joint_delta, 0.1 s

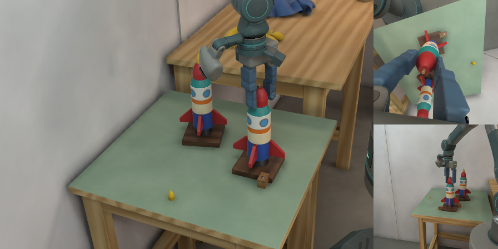R joints -36 19 102 1 59 72, 443 303 209, -1 0 -100, 59 81 0, 40. Torso joints 80. Base. Camera 151 1320 823, 36 -77 -54, -92 -38 -7

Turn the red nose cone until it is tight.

R509500500490500797490 B500500500
